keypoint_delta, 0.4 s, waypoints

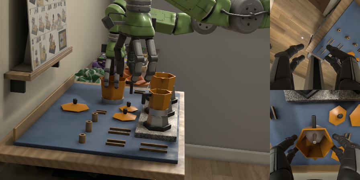R -48 405 1588, 0 100 0, -10 0 -99, 97, tips 18 -56 147, 18 56 146, -18 56 146, -18 -56 147. L 14 244 1050, 0 100 0, -48 0 88, 61, tips 18 38 146, 18 -38 147, -18 -38 147, -18 38 147. Base. Camera 1329, 2 26 96, 100 -8 0

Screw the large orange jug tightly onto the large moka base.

R500500500499500488502500512t500506500i500494500m500494500r500505500 L500500500t500500500i500499500m500500500r500500500 B500500500
